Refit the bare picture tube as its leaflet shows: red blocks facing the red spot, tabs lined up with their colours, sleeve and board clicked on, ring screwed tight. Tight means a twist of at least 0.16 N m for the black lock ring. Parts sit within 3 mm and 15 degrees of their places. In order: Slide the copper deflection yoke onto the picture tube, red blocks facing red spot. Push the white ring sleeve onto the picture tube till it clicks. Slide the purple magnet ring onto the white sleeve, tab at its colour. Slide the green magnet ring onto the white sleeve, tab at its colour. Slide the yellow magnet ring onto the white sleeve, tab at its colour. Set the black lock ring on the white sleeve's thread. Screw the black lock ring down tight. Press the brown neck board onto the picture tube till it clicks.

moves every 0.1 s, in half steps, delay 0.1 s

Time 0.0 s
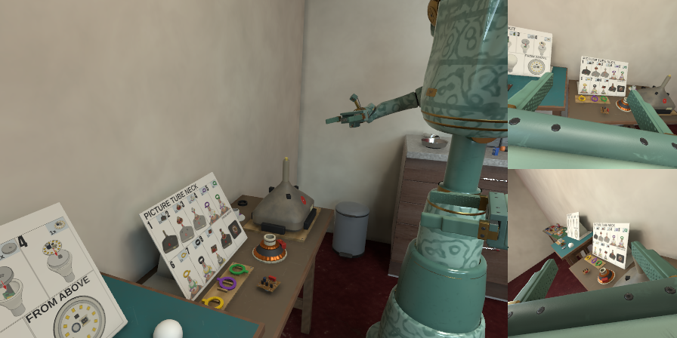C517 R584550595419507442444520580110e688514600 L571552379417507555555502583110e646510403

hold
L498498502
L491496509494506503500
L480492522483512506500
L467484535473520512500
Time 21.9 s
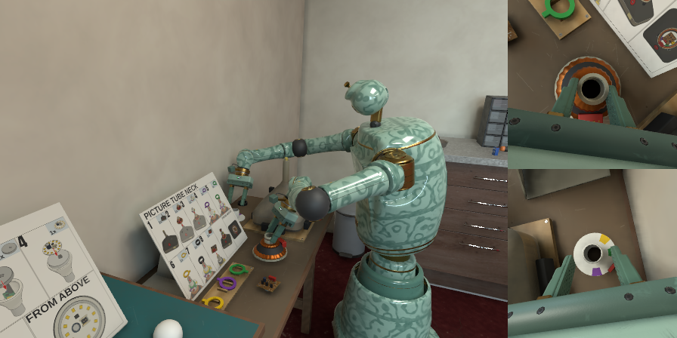C517 R476644593481586452407500538054e553592648 L512644518451586485471500596041e537583455

L503402506500514502500
L503392510502518502500
L503388516500522502500
L504388520500524500500
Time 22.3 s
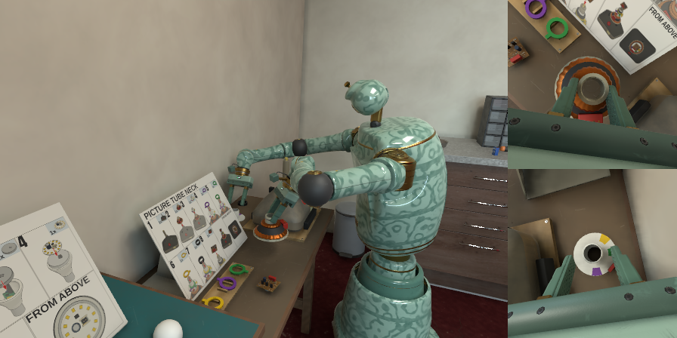C517 R476644593481586452407500538054e553592648 L512624519450586491482500598041e538571452

L508390527500524500500
L509392531500524502500
L509394537500524502500
L512396545500524502500
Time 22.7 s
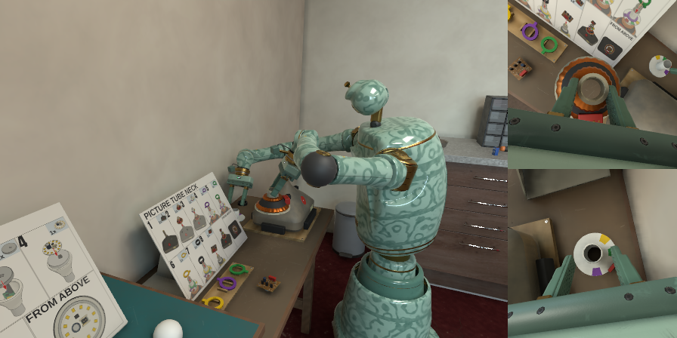C517 R476644593481586452407500538054e553592648 L514601525449586500500500600041e539558453

L513400551502522502500
L517408560502522502500
L520416568500524500500
L523422578500524500500
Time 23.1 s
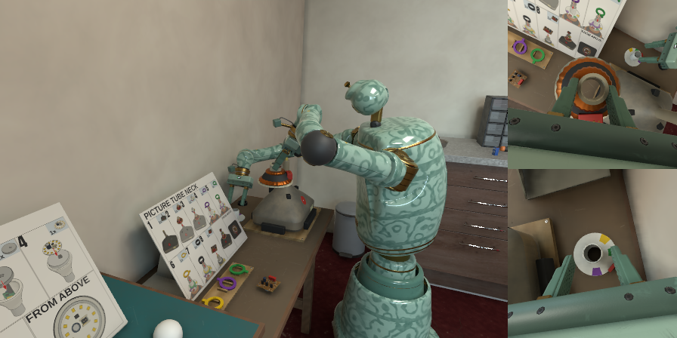C517 R476644593481586452407500538054e553592648 L517581537450586509517500598041e539546459

L524434587502524500500e490468569
L526448593502524502500e487480577
L529460599502524502500
L529476603500522502500
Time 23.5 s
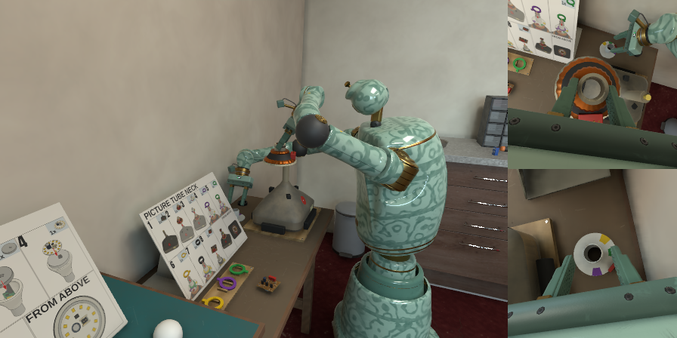C517 R476644593481586452407500538054e554592648 L522568556452586518535500594041e537538474

L530490605500522500500
L529506603502522500500
L528518593502522500500
L520522570502518500500
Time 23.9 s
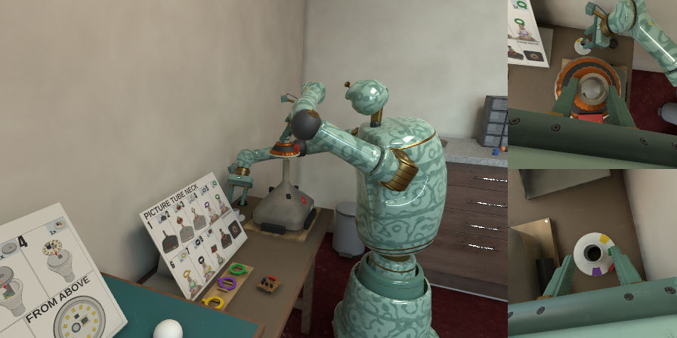C517 R476644593481586452407500538054e553592648 L528567578456586525550500587041e536537494

L514520547502512500500
L508510521
L502502504
hold
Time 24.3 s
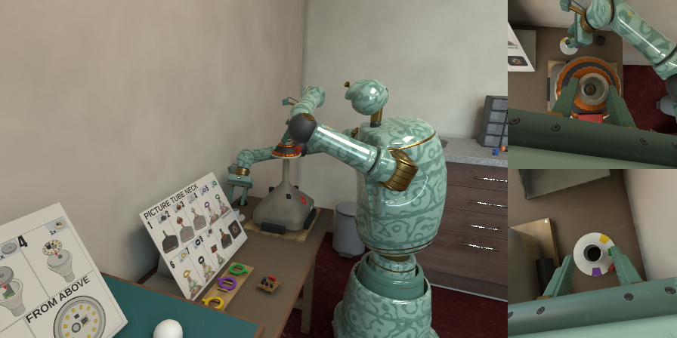C517 R476644593481586452407500538054e553592648 L530571587458586529556499583041e535541503

hold
hold
hold
L506512503
L507526507
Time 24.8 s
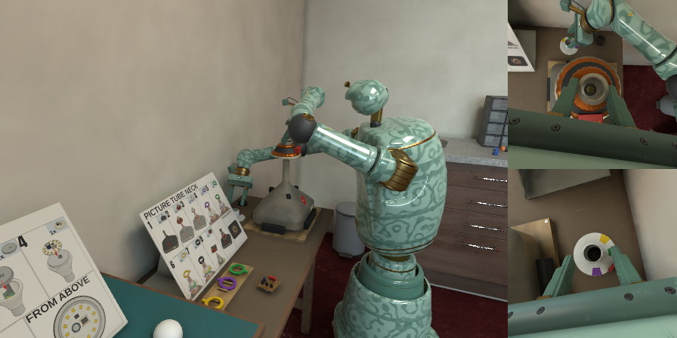C517 R476644593481586452407500538054e553592648 L530571587458586529556499583041e535541503

L507536507
L506538503
L502540500
L502542498e488534499
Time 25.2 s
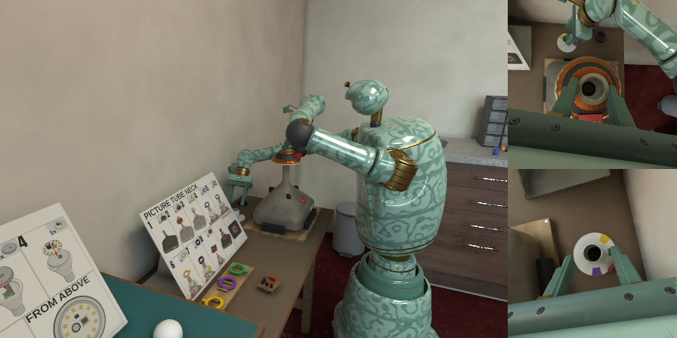C517 R476644593481586452407500538054e553592648 L531580588458586529556499583041e533545504

L502544498
L502542500
L502544500
L502550498
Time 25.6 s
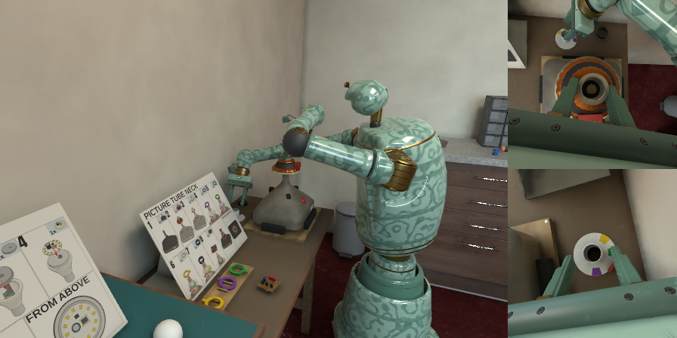C517 R476644593481586452407500538054e553592648 L531590588458586529556499583041e531552505

L500560498
L502566500
L502560500
L504548498
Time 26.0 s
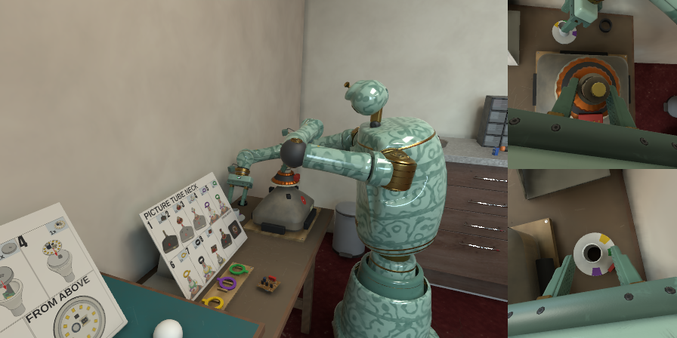C517 R476644593481586452407500538054e553592648 L531603588458586529556499583041e529561505

L502536498
L502524498
L502512498
L502502500
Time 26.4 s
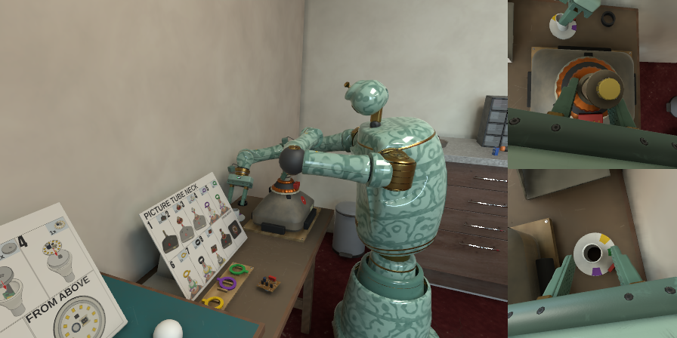C517 R476644593481586452407500538054e553592648 L531611588458586529556499583041e529567504

L502500500
hold
L502502500500500500517
hold
hold
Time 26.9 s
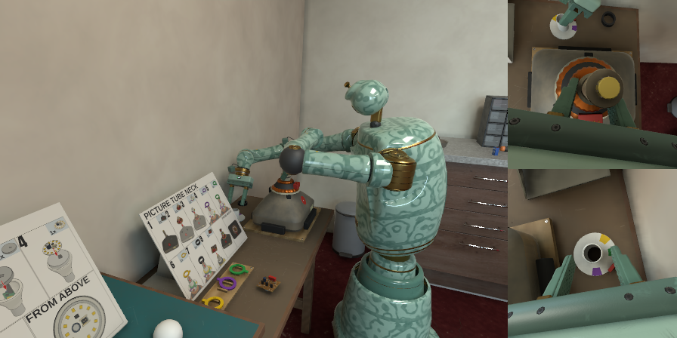C517 R476644593481586452407500538054e553592648 L531611588457586529556500583053e529567505

hold
hold
hold
R499512492 L515482487e499492492
R497526486 L529468473
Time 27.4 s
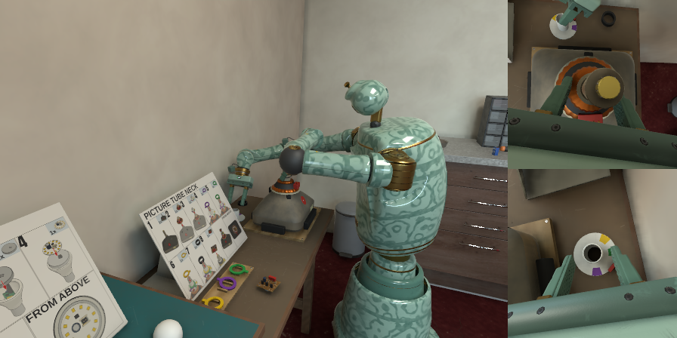C517 R476644593481586452407500538054e553592648 L531611588458586529556500583058e529567505

R499532488 L530470453500498500500
R500532496 L524480438500494500500
R500530498 L512490433500482498500
R500528500 L498500434498468498500
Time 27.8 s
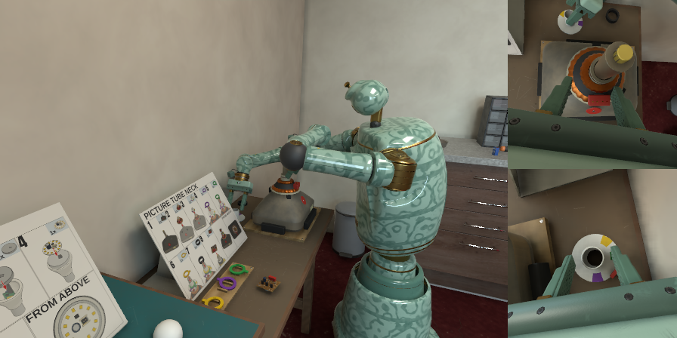C517 R475651591481586452407500538054e553595645 L536606579457586528554499584058e529561498

R502528500 L490506435498462498500
R502526500500500500460 L484508436498462498507
R500514500500500500460 L480510438498462496500
R500504500500500500460 L478512438498460496500
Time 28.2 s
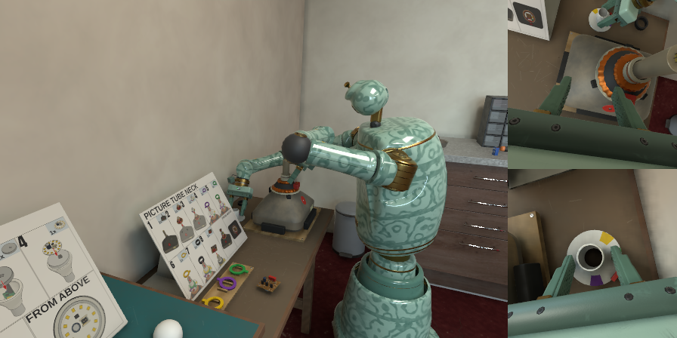C517 R475657591481586452407500538052e553598643 L535607565453586517532499595065e530553491

R502500500500500500490 L475512439498460498500
R502500500500500500490 L473514441498462498500e505492470
R502500500500500500490 L473516443500462498500
R500500500 L473516443500460498500
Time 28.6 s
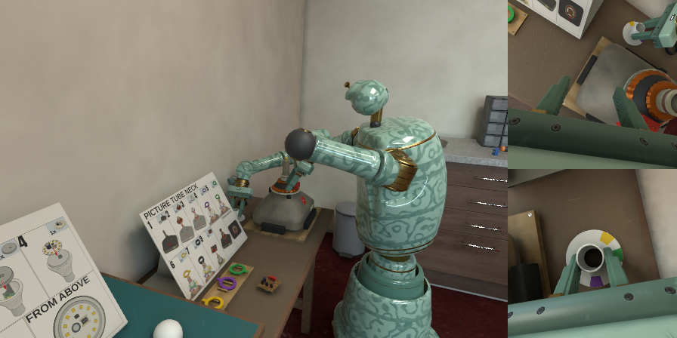C517 R475658591481586452407500538034e553598643 L529610552452588502503499600065e531550484

L473516445500462498500
L471516445500462498500
L471518447500462498500
L471518447500460498500
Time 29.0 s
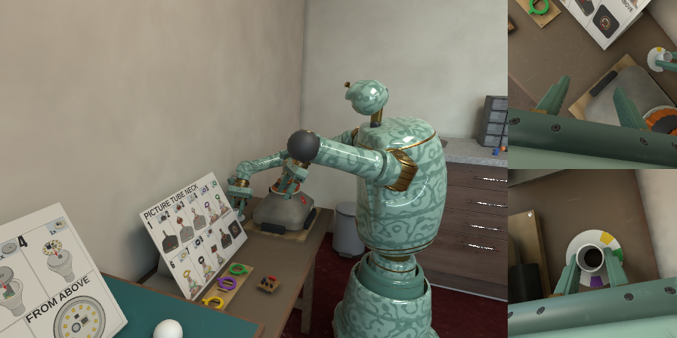C517 R475658591481586452407500538034e553598643 L523614540454588489474498597065e532549477

L471518449500462498500
L471518449500462498500
L471518449500462498500
L471518449502462498500
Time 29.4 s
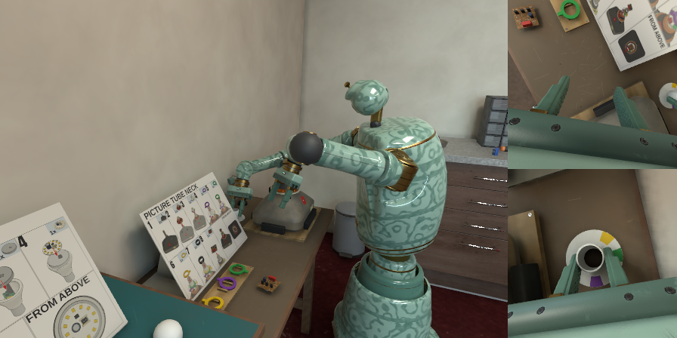C517 R475658591481586452407500538034e553598643 L516618529461589477447499585065e533549472

L471518449502462498500
L471520449502462498500
L470520451500462500500
L470520451500462500500
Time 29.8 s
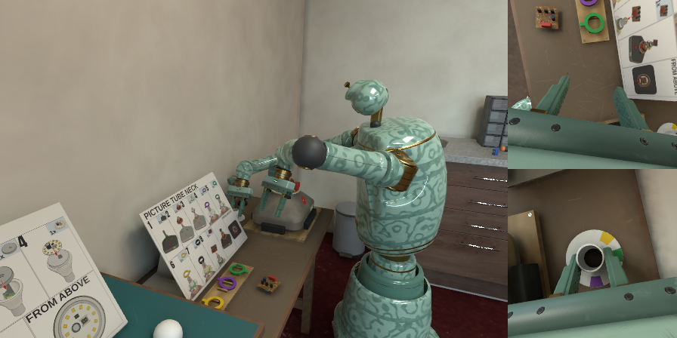C517 R475658591481586452407500538034e553598643 L510622518470590469425499566065e534551466

L470518453502462500500
L472520453502462500500
L470520453502460500500
L470520453502462498500
